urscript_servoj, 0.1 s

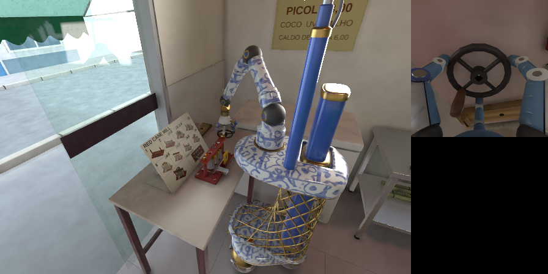R joints 48 39 20 121 -33 24 -46, 393 -197 57, 0 -1 -100, 71 70 0, 113, tips 0 -66 147, 55 32 147, -55 31 147. Torso joints 591. Base. Camera -55 913 772, 41 -75 -53, -89 -46 -4
servoj([0.8358, 0.6851, 0.3548, 2.1185, -0.5782, 0.4223, -0.7970])
rq_move(53)
set_thumb([0.000, -0.066, 0.147])
set_index([0.055, 0.032, 0.147])
set_middle([-0.055, 0.031, 0.147])
set_torso([0.591])
set_base([0.000, 0.000, 0.0000])

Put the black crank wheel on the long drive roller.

servoj([0.8780, 0.5479, 0.4466, 2.1647, -0.4846, 0.5161, -0.8118])
rq_move(80)
set_thumb([0.000, -0.052, 0.148])
set_index([0.035, 0.021, 0.146])
set_middle([-0.035, 0.021, 0.147])
set_base([0.000, 0.000, 0.0002])
